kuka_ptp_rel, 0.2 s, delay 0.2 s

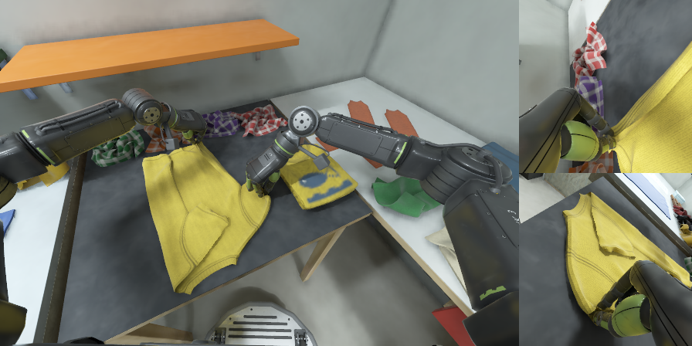R joints 78 26 -83 89 112 -69 -60, 425 0 16, -1 3 -100, -43 90 3, 0, tips 14 37 125, 17 51 126, 6 44 74, -10 40 66, -21 39 59. L joints 84 48 -88 87 77 -46 -18, 615 221 41, 29 20 -93, -59 81 -1, 0, tips 14 -40 125, 17 -52 126, 6 -45 63, -10 -43 56, -22 -42 51. Torso joints 326. Base. Camera 100 2 472, 66 1 -75, 2 -100 0

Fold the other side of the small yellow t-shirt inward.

R: GRIP(0.1)
R: SET_middle({middle_x 0.0, middle_y 0.1, middle_z -2.3})
R: SET_ring({ring_x 0.0, ring_y 0.0, ring_z -2.1})
R: SET_little({little_x 0.9, little_y 1.0, little_z -3.2})
L: GRIP(0.4)
